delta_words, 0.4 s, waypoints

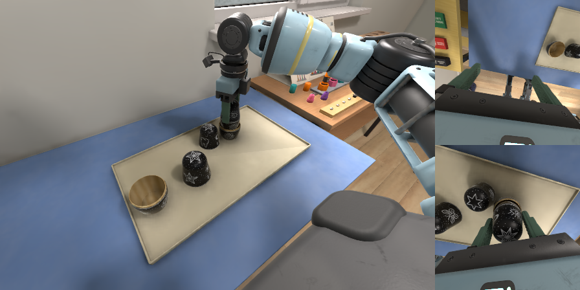R 40 301 440, 0 100 0, 44 0 90, 60. L -327 73 9, 0 100 0, 83 0 56, 110. Base. Head -34 45. Camera 398, 0 71 71, 100 0 0

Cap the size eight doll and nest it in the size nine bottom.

R down 26 tipaway 0 close 12 B500500500 E501500
